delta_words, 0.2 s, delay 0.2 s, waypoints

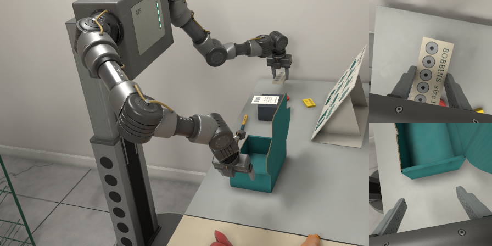R 68 908 1212, 20 87 46, 92 0 -39, 90. L 361 957 2036, 9 97 20, 90 0 -43, 51. Base. Camera 1031, -6 49 87, 99 12 0

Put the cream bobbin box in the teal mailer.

R right 0 tipaway 0 L left 6 up 13 near 19 tipnear 1 cw 9 tipright 4 close 4 B500500501
